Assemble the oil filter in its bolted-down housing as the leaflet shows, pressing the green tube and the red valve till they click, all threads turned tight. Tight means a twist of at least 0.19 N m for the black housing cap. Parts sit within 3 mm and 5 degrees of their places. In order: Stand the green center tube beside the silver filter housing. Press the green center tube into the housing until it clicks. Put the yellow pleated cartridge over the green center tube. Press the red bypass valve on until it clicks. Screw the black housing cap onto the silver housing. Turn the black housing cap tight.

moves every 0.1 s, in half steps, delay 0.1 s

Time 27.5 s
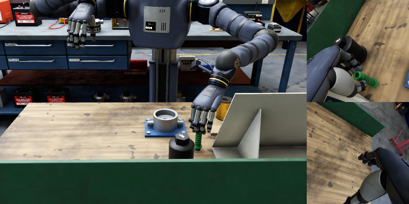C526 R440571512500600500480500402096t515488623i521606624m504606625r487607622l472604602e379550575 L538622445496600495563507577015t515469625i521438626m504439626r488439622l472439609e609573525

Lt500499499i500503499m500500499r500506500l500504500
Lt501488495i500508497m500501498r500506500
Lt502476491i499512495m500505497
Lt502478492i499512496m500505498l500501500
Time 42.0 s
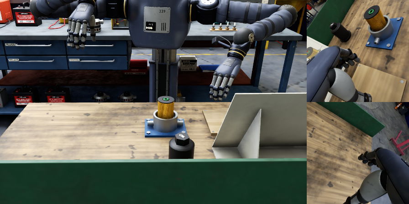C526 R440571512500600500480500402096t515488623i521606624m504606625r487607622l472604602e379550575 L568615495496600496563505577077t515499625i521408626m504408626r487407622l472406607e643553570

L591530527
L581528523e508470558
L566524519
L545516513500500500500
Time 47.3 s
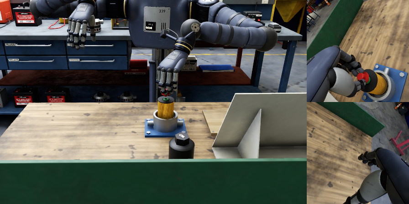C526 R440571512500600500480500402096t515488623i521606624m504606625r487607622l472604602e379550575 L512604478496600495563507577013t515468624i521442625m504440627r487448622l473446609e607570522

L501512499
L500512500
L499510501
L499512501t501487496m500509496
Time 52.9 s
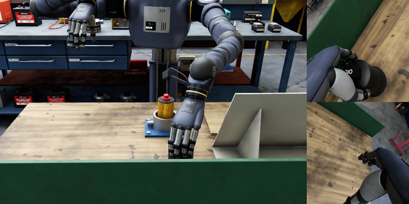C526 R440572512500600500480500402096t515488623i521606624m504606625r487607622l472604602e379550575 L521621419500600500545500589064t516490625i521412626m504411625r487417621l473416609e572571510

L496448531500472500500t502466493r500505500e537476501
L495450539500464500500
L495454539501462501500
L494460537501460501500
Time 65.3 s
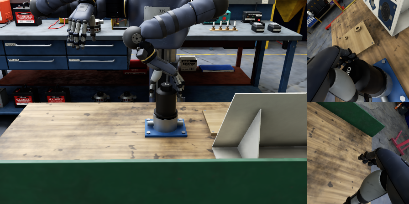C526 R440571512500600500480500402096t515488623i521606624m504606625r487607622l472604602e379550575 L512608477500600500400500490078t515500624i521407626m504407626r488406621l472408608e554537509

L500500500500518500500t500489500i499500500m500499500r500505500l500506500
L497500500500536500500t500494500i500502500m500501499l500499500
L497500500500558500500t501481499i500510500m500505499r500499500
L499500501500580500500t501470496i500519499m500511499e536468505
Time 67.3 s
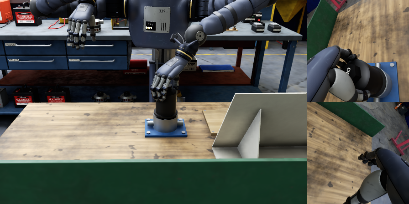C526 R441571512500600500480500402096t515488623i521606624m504606625r487607622l472604602e379550575 L513608479500600500591500543064t515492625i521413625m504412625r487419622l472417609e603534520

L500500500500562500500
L501500501500572500500
L501500501500582500500r500502500e467546477
L500500500500592500500
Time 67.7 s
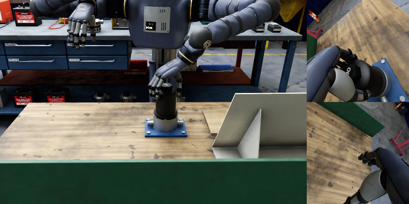C526 R440571512500600500480500402096t515488623i521606624m504606625r487607622l472604602e379550575 L513609479500600500600500495064t515492625i521413625m504412625r488419622l472417609e600545516

L500500500500602500500
L500500500500606500500e407520463
L500500500500608500500
L500500500499608499500
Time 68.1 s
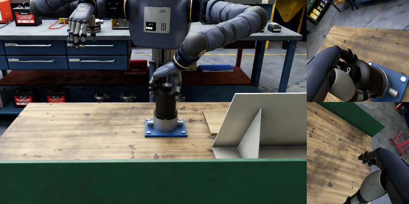C526 R441571512500600500480500402096t515488623i521606624m504606625r487607622l472604602e379550575 L513609478500600500577500436064t515492625i521413625m504412625r487419622l472417609e588550511

L499500499500606497500e391504484
L499500499500594497500
L500498500500576497500
L499498501500546497500e457494500
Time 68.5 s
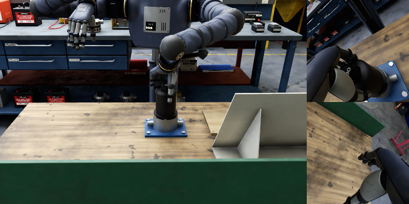C526 R440572512500600500480500402096t515488623i521606624m504606625r487607622l472604602e379550575 L513609478499600500512500401064t516492625i521413625m504413625r487419622l472417609e567551507

L499498501500520497500t500464493m500512499
hold
hold
L500498503499496499500t499467495i500518499m501510499
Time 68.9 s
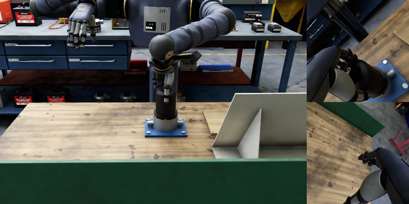C526 R441571512500600500480500402096t515488623i521606624m504606625r487607622l472604602e379550575 L513609478500600501491501400064t516492625i521413625m504413626r487420622l472417609e561551507

L500498503499492499500t499485499i500508500m500505500r500501500
L500498503499488499500t501500500i500499500m500499500r500499500
L500500503499482499500t501501500i499498500m500498500r500498500l500498500
L501500501499464499500t501502500i499497500m500497500r500496500l500496500
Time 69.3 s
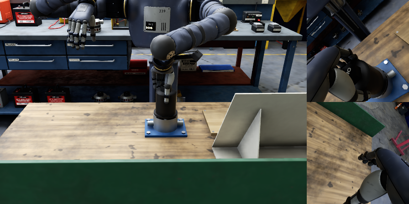C526 R441571512500600500480500402096t515488623i521606624m504606625r487607622l472604602e379550575 L513609478500600500495500400066t515494625i522413626m504412626r487419622l472417609e563551507

Re500498500 L501500501499442499500t501502500i500496500m500496500r500495500l500495500e548498503
L501500501500418500500t500508500i500493500m500493500r500488500l500489497
L503498503500402500500t500506500i500496500m500496500l500491498e599496515
L503498503500394500500t499503500
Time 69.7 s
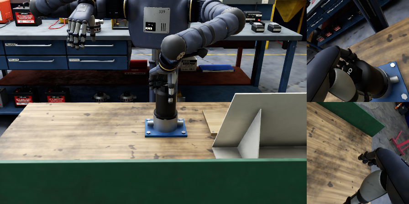C526 R440572512500600500480500402096t515488623i521606624m504606625r487607622l472604602e379550575 L513609478500600500535500406076t516499625i521408626m504407626r487412622l472410608e573551508

L500500503499392501500t499499500e607486530
L499500501499392501500
L499498501499394501500t500499500e584468537
L499500501499402501500
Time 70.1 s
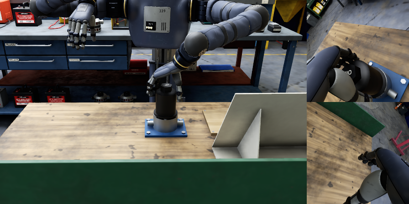C526 R441571512500600500480500402096t515488623i521606624m504606625r487607622l472604602e379549575 L513609479501600500591499458081t515502625i521406626m504405626r487406622l472404607e594549513

L499500501499412501500e540448527
L497500503499422501500e514428520
L497498500499436501500
L497498500500444500500
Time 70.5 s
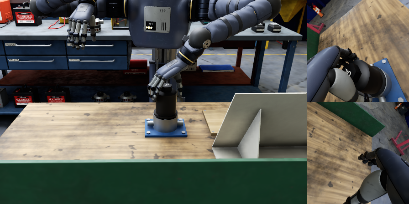C526 R441571512500600500480500402096t515488623i521606624m504606625r487607622l472604602e379549575 L513609479500600500596500529080t515501625i521406626m504405626r487406622l472404607e602534520

L499500501500446500500
L499500501500446500500e487474502
L499500501500442500500e501518496
L499500499500438500500e506540490
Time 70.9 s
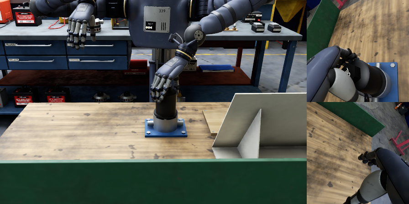C526 R440571512500600500480500402096t515488623i521606624m504606625r487607622l472604602e379549575 L512609479501600500577499564080t515501625i521406626m504405626r487406622l472404607e600528520

L498498496499432501500e500550484
L498498496500418500500e476542476
L497500497500402500500
L496500499499396499500
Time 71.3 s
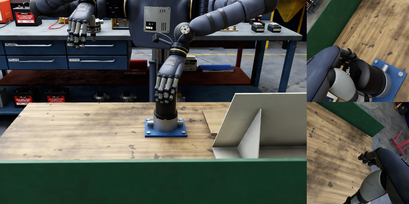C526 R441571512500600500480500402096t515488623i521606624m504606625r487607622l472604602e379549575 L512609479500600501532499595080t515501625i521406626m504405626r487406622l472404607e595537515

L496500499499394499500e403498468
L497500497501392499500
L500500497501392499500e400492481
L501502499501394499500
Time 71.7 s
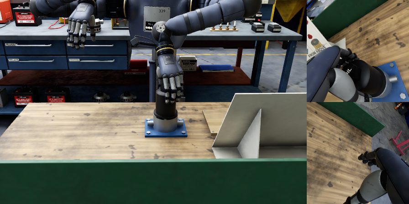C526 R440571512500600500480500402096t515488623i521606624m504606625r487607622l472604602e379549575 L512608478499600500464500593080t515501625i521406626m504405626r487406622l472404607e580537510

L501500499500394497500e417508491
L501502501501394499500e416492498
L501500499501396499500e425488503
L501496499500412500500
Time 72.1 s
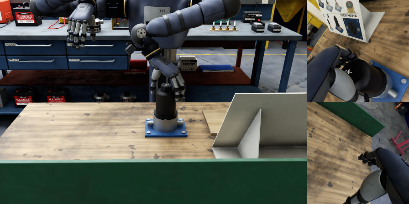C526 R440571512500600500480500402096t515488623i521606624m504606625r487607622l472604602e379549575 L512609478500600500408500540080t515501625i521406626m504405626r487406622l472404607e562537508

L500500500500434500500
L501500499500464500500
L503500500
L501500501500498500500
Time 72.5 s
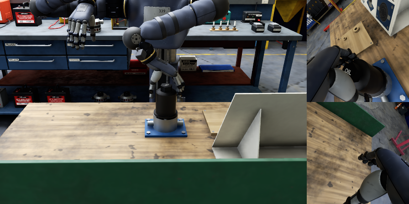C526 R440571512500600500480500402096t515488623i521606624m504606625r487607622l472604602e379549575 L512609477500600500400500491080t515501625i521406626m504405626r487406622l472404607e555539508

hold
Lt500496500i500503500m500503500r500503500l500502501
L500500500501506501500t500489500i500511500m500511500r500511500l501509503
L500500500500510500500t500489500i500511500m500511500r500511500l501510502
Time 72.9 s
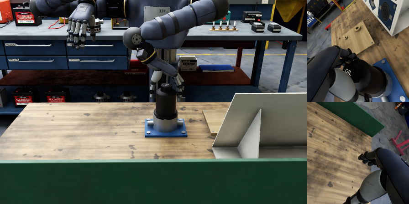C526 R440571512500600500480500402096t515488623i521606624m504606625r487607622l472604602e379549575 L512609477500600500400500490079t515500625i521407626m504406626r487406622l472404607e555539508

L500498500500510500500t500489500i500499500m500512500r500511500l500508501e499490501
L497498500500516500500t500495500i500502500m500501499r500501500l500502500e503488503
L497500500500536500500t500481499i500510500m500503499
L497500500500558500500t501469496i499517499m501508498
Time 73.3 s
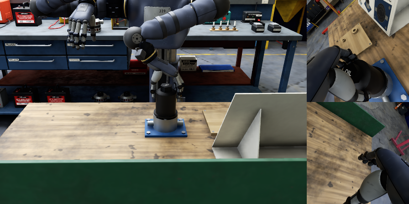C526 R440571512500600500480500402096t515488623i521606624m504606625r487607622l472604602e379549575 L512609478500600500400500502066t516493625i521411626m503411626r487418622l473414609e556537509

L499498501500580500500t501467494i499519499m501511498e536470505
L500498503500598500500t502467494i499521499m501514498r500502500l500502500
L500498503500604500500i499522498e564468509
L500498503500606500500l500502500
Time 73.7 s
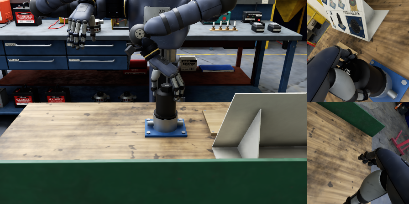C526 R440571512500600500480500402096t515488623i521606624m504606625r487607622l472604602e379549575 L512609478500600500421500561064t515490625i521412626m503411626r487417622l473416609e566531510

L500500503500606500500t502467493m501514498e583480515
L500500503500606500500
L500500503500606500500e594494524
L500500503501604501500
